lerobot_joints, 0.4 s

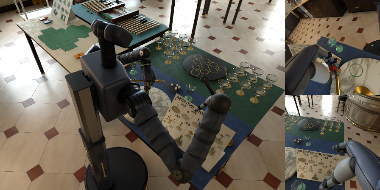R joints 0 68 58 119 107 -105 38, 329 -391 520, -1 50 -87, 100 0 0, 96, tips 15 -12 123, 21 106 124, 4 106 125, -13 107 122, -28 104 102. L joints 36 35 -39 129 86 -93 -36, 323 72 270, 0 -3 -100, 33 94 -3, 7, tips 16 -35 124, 25 -54 124, 7 -60 124, -10 -43 56, -22 -42 51. Torso joints 776. Base. Camera -268 -760 1193, 40 59 -70, 84 -55 2
{"right_j1.pos": 0.5, "right_j2.pos": 68.2, "right_j3.pos": 58.3, "right_j4.pos": 119.2, "right_j5.pos": 106.8, "right_j6.pos": -105.5, "right_j7.pos": 37.7, "right_grip.pos": 100, "right_thumb_x.pos": 15.0, "right_thumb_y.pos": -12.1, "right_thumb_z.pos": 123.0, "right_index_x.pos": 21.1, "right_index_y.pos": 105.7, "right_index_z.pos": 124.2, "right_middle_x.pos": 4.0, "right_middle_y.pos": 106.4, "right_middle_z.pos": 125.3, "right_ring_x.pos": -12.5, "right_ring_y.pos": 106.7, "right_ring_z.pos": 121.6, "right_little_x.pos": -28.1, "right_little_y.pos": 104.4, "right_little_z.pos": 102.2, "left_j1.pos": 35.9, "left_j2.pos": 35.1, "left_j3.pos": -38.7, "left_j4.pos": 129.1, "left_j5.pos": 86.0, "left_j6.pos": -92.9, "left_j7.pos": -36.0, "left_grip.pos": 7, "left_thumb_x.pos": 16.0, "left_thumb_y.pos": -35.0, "left_thumb_z.pos": 124.2, "left_index_x.pos": 24.9, "left_index_y.pos": -53.6, "left_index_z.pos": 124.4, "left_middle_x.pos": 6.9, "left_middle_y.pos": -59.9, "left_middle_z.pos": 124.2, "left_ring_x.pos": -9.8, "left_ring_y.pos": -42.8, "left_ring_z.pos": 55.8, "left_little_x.pos": -21.7, "left_little_y.pos": -42.1, "left_little_z.pos": 50.5, "t1.pos": 776.3, "forward.pos": 0.0, "left.pos": 0.0, "turn_left.pos": 0.0}

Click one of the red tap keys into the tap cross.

{"right_j1.pos": 0.5, "right_j2.pos": 68.2, "right_j3.pos": 58.4, "right_j4.pos": 119.1, "right_j5.pos": 106.9, "right_j6.pos": -105.5, "right_j7.pos": 37.7, "right_grip.pos": 100, "right_thumb_x.pos": 14.9, "right_thumb_y.pos": -12.0, "right_thumb_z.pos": 123.1, "right_index_x.pos": 21.1, "right_index_y.pos": 105.6, "right_index_z.pos": 124.3, "right_middle_x.pos": 3.9, "right_middle_y.pos": 106.3, "right_middle_z.pos": 125.3, "right_ring_x.pos": -12.6, "right_ring_y.pos": 106.7, "right_ring_z.pos": 121.6, "right_little_x.pos": -28.2, "right_little_y.pos": 104.3, "right_little_z.pos": 102.2, "left_j1.pos": 37.1, "left_j2.pos": 34.7, "left_j3.pos": -38.4, "left_j4.pos": 129.3, "left_j5.pos": 87.0, "left_j6.pos": -93.7, "left_j7.pos": -34.7, "left_grip.pos": 0, "left_thumb_x.pos": 18.6, "left_thumb_y.pos": -62.6, "left_thumb_z.pos": 112.4, "left_index_x.pos": 21.5, "left_index_y.pos": -43.0, "left_index_z.pos": 119.8, "left_middle_x.pos": 5.9, "left_middle_y.pos": -47.3, "left_middle_z.pos": 119.1, "left_ring_x.pos": -10.1, "left_ring_y.pos": -42.2, "left_ring_z.pos": 56.2, "left_little_x.pos": -21.0, "left_little_y.pos": -41.4, "left_little_z.pos": 51.2, "t1.pos": 776.6, "forward.pos": 0.0, "left.pos": 0.0, "turn_left.pos": 0.0}
